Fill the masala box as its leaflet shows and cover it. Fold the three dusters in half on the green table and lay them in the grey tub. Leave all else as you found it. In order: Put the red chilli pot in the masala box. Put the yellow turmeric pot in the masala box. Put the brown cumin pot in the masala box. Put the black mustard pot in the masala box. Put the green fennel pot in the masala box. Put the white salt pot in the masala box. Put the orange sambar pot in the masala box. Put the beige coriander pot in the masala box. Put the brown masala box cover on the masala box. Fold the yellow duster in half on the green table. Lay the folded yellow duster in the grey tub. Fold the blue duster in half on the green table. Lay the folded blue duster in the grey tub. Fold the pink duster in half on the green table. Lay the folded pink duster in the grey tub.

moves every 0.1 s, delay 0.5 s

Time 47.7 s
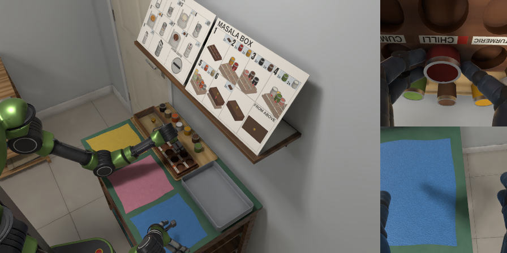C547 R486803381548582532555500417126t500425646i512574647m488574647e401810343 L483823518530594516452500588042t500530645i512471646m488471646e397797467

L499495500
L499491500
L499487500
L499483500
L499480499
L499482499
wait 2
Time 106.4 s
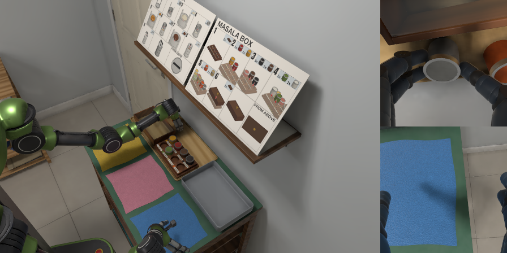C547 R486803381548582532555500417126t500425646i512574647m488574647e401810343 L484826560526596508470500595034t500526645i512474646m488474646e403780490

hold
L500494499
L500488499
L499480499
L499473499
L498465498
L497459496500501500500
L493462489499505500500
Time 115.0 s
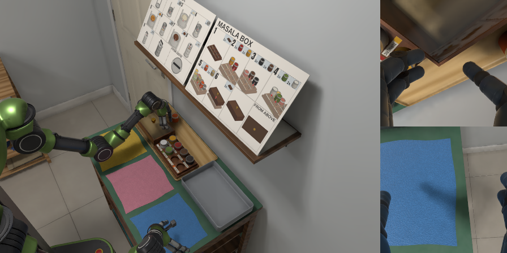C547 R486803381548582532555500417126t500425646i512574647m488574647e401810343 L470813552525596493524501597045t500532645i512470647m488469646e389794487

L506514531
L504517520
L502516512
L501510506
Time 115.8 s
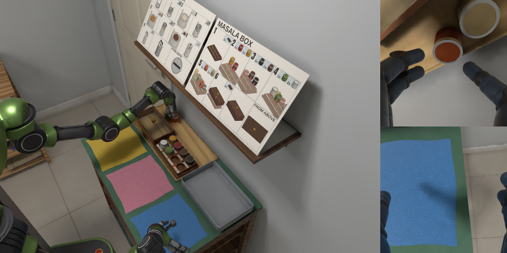C547 R486803381548582532555500417126t500425646i512574647m488574647e401810343 L476817578525597496512501599045t500532645i512470647m488469646e398774503

hold
L499500499
L499502498
L499505498
L499506498
L499507498
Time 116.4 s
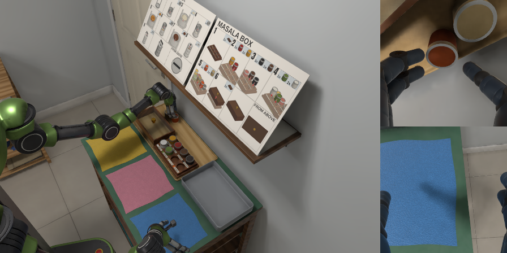C547 R486803381548582532555500417126t500425646i512574647m488574647e401810343 L477819579525597497512500599045t500532645i512470647m488469646e398773503

L499506499
L499507499
L499506499
L499506498
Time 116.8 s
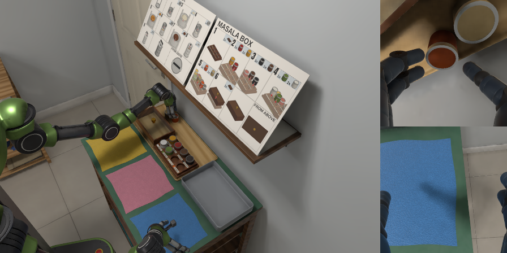C547 R486803381548582532555500417126t500425646i512574647m488574647e401810343 L477820579525597497512500599045t500532645i512470647m488469646e398773503

L499506498
L499506498
hold
hold
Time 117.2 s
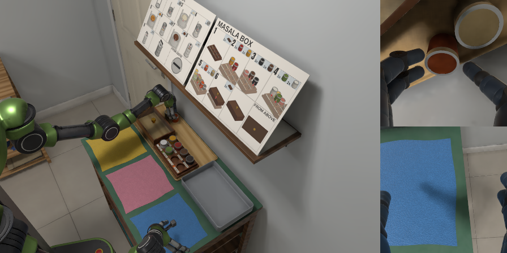C547 R486803381548582532555500417126t500425646i512574647m488574647e401810343 L477823579525597497512500599045t500532645i512470647m488469646e398773503

hold
hold
Lt500493500i500507500m500507500
Lt500499500i500501500m500501500
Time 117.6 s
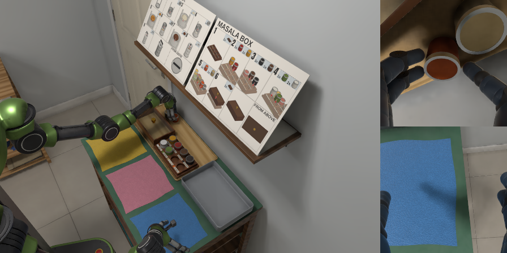C547 R486803381548582532555500417126t500425646i512574647m488574647e401810343 L477825579525597497512500599045t500532645i512470647m488469646e398774503

Lt500495499i500504499m500504499
Lt500496500i500505500m500505500
Li500505500m500505500
Lt500500501i500500501m500500501
Lt500495499i500503499m500503499
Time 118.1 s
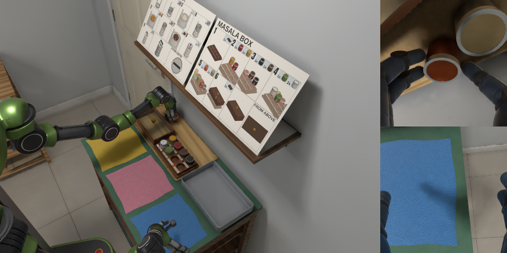C547 R486803381548582532555500417126t500425646i512574647m488574647e401810343 L477826579525597497512500599040t500529645i512472647m488472647e398774503

Lt500490497i500507498m500507498
Lt500487496i500509497m500509497
Lt500487496i500511497m500510497
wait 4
L499494499
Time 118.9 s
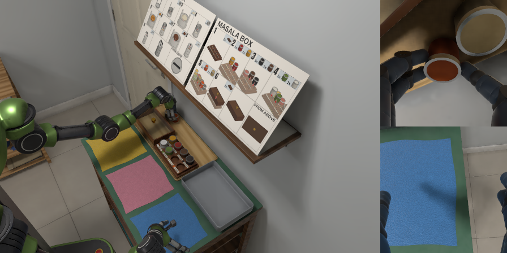C547 R486803381548582532555500417126t500425646i512574647m488574647e401810343 L477826579525597497512500599034t500526645i512475646m488475646e398774503

L499488499
L499480499
L499473498
L499465498
L499460495
L500461487
L502468476
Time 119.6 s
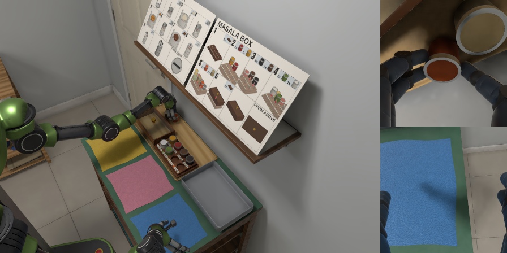C547 R486803381548582532555500417126t500425646i512574647m488574647e401810343 L477825579525597497512500599034t500526645i512475646m488475646e398774503

L503479464
L504489457
L504495454
L504498453
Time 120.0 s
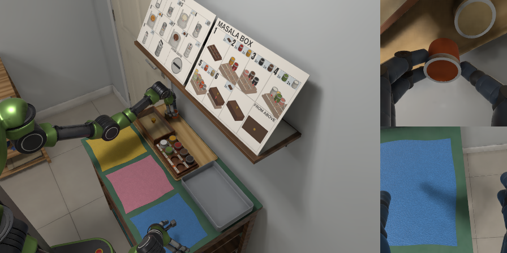C547 R486803381548582532555500417126t500425646i512574647m488574647e401810343 L477816578525597497512500599034t500526645i512475646m488475646e398773503

L504498453
L504498453
L504499453500499500500
L505499453
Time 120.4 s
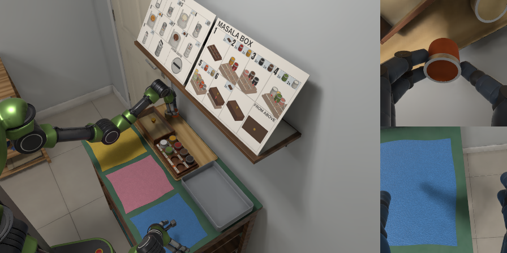C547 R486803381548582532555500417126t500425646i512574647m488574647e401810343 L478808570526597497512500599034t500526645i512475646m488475646e398777499

L505499453
L504499454
L504499454
L504499453
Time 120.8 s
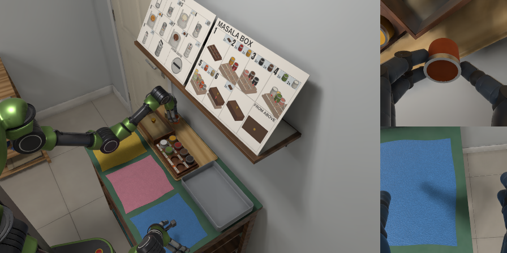C547 R486803381548582532555500417126t500425646i512574647m488574647e401810343 L480807556526597497512500599034t500526645i512475646m488475646e398784491

L504499453
L505499454
L505499453
L505499453
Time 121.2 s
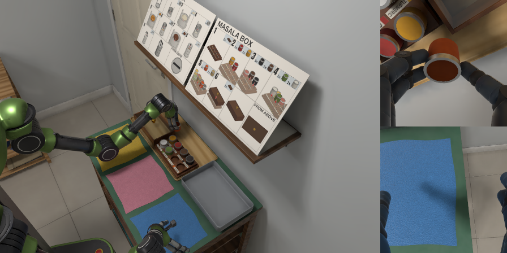C547 R486803381548582532555500417126t500425646i512574647m488574647e401810343 L481808541526597498511499599034t500526645i512475646m488475646e398789483

L504499453
L504499453
L504499453
L504499454
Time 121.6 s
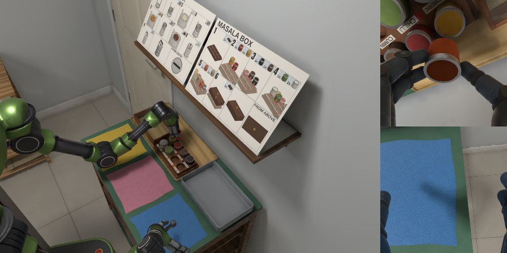C547 R486803381548582532555500417126t500425646i512574647m488574647e401810343 L483808527526597498511500599034t500526645i512475646m488475646e397793476

L504499454
L504500454
L504503455
L504508458
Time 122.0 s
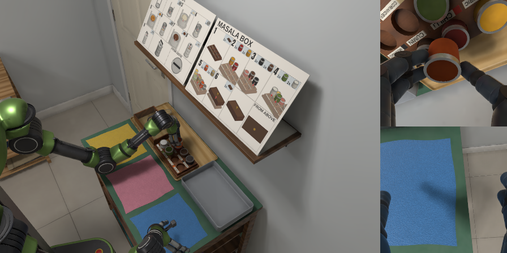C547 R486803381548582532555500417126t500425646i512574647m488574647e401810343 L485808512526597498511500599034t500526645i512475646m488475646e397795469

L503515469
L502521481
L500522491
L499519497
